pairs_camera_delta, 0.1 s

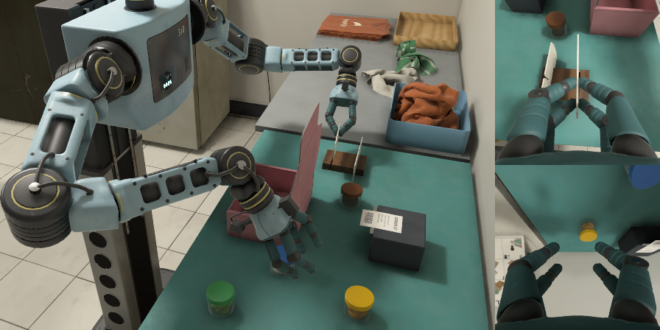R 106 168 857, 61 75 26, 31 -52 79, 49, tips 19 -33 131, 19 32 131, -19 32 131, -19 -32 131. L 269 -103 1376, -19 97 -14, -97 -15 21, 0, tips 19 7 131, 19 -7 131, -19 -7 131, -19 7 131. Base. Camera 767, 0 -83 -55

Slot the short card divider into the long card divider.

R: position x=+0 y=+0 z=+0 grip=+1 thumb thumb_x=+0 thumb_y=+0 thumb_z=+0 index index_x=+0 index_y=+0 index_z=+0 middle middle_x=+0 middle_y=+0 middle_z=+0 ring ring_x=+0 ring_y=+0 ring_z=+0 | L: position x=+0 y=-14 z=-20 rotation rx=+6.9 ry=-14.0 rz=-8.6 thumb thumb_x=+0 thumb_y=-8 thumb_z=-4 index index_x=+0 index_y=+12 index_z=-6 middle middle_x=+0 middle_y=+13 middle_z=-6 ring ring_x=+0 ring_y=-12 ring_z=-6 | base forward=+0 left=+0 turn_left=+0.0
